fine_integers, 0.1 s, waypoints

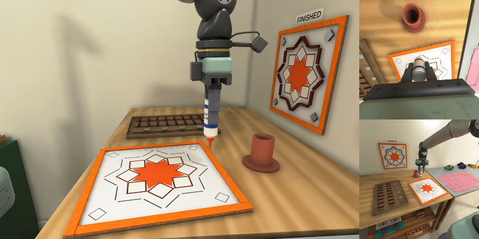R 580 187 904, 0 0 -100, 0 -100 0, 29. Base. Camera 492 -230 1024, 5 96 -29, 100 -5 -1
58029,18746,90436,-31393,0,-65,2950,0,0,0

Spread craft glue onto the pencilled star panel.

56998,18727,88406,-31414,-1,1,2741,-4,18,0
